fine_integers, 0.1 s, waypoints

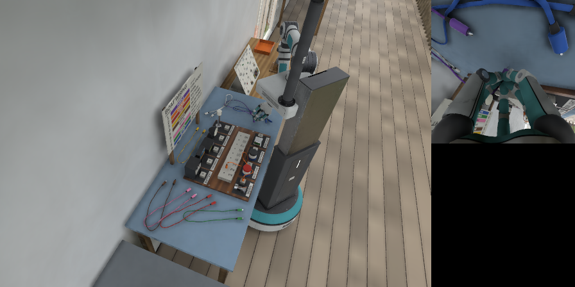R 278 55 849, 17 58 -80, -84 50 19, 6, tips 0 -11 146, 10 -4 145, 5 8 145, -6 11 146, -11 -6 146. Base. Camera -788 1059 2196, 55 -35 -76, -49 -87 4
27831,5536,84920,-12286,23182,6298,585,0,-1083,14551,987,-359,14543,517,759,14537,-566,1143,14613,-1134,-574,14621,0,0,0

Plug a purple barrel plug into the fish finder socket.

27696,5400,84243,-12339,23180,6311,0,0,-708,14365,455,-182,14205,192,323,14182,-233,358,14203,-470,-169,14257,13,-11,1
